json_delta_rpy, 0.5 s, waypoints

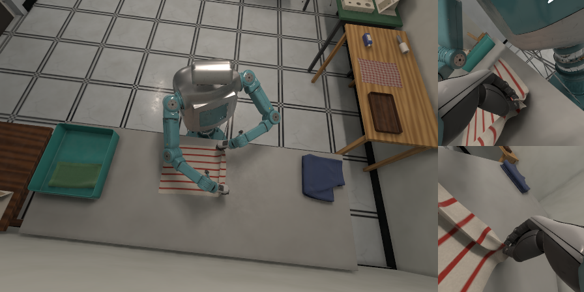R 597 -142 876, 6 -4 -100, 50 87 0, 0, tips 17 42 123, 22 55 125, 5 53 124. L 328 -15 874, 0 0 -100, 50 87 0, 0, tips 16 -41 124, 22 -55 125, 5 -53 124. Base. Camera 772 -326 2195, -33 21 -92, 41 91 6

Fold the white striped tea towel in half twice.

{"right": {"position": {"x": -12.8, "y": -28.4, "z": 34.6}, "rotation": {"roll": 0.9, "pitch": -0.2, "yaw": 0.0}, "thumb": {"thumb_x": -0.2, "thumb_y": 13.5, "thumb_z": -5.3}, "index": {"index_x": -1.5, "index_y": -10.2, "index_z": -4.5}, "middle": {"middle_x": 0.2, "middle_y": -3.8, "middle_z": -1.9}}, "left": {"position": {"x": -13.4, "y": -22.6, "z": 33.5}, "rotation": {"roll": 0.2, "pitch": 0.0, "yaw": 0.0}, "thumb": {"thumb_x": 1.0, "thumb_y": -15.6, "thumb_z": -6.1}, "index": {"index_x": -1.7, "index_y": 11.7, "index_z": -4.9}, "middle": {"middle_x": -0.6, "middle_y": 3.3, "middle_z": -1.4}}}
